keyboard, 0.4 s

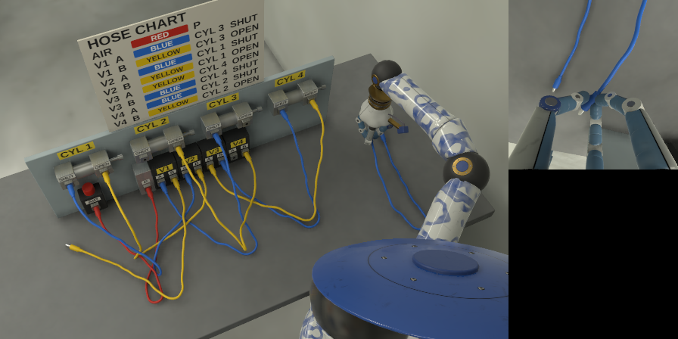R 312 1289 1002, -1 100 2, -98 0 -22, 7, tips 0 -15 146, 8 7 144, -4 7 142. Base. Camera 1387, -1 82 57, 100 1 0

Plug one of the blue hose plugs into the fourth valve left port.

> a33 r43 s78 i1 q3 z2 thumb 0 2 -1 index -2 -1 -2 middle 2 -1 -2
